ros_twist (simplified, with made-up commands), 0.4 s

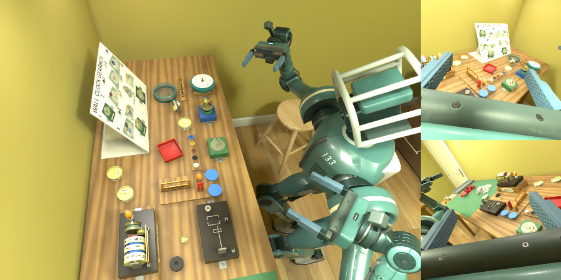R 318 -280 317, 50 86 -7, 83 -50 -23, 110. L 281 254 357, 79 -61 -7, -61 -79 -1, 110. Base. Camera 508 534 912, -2 -62 -79, -100 0 2

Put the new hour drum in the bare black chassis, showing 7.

right_twist: {linear: {x: 0.000, y: 0.000, z: 0.000}, angular: {x: 0.00, y: 0.00, z: 0.00}}
right_gripper: {position: 0.110}
left_twist: {linear: {x: 0.000, y: 0.000, z: 0.000}, angular: {x: 0.00, y: 0.00, z: 0.00}}
left_gripper: {position: 0.110}
cmd_vel: {linear: {x: 0.098, y: 0.060}, angular: {z: -0.086}}
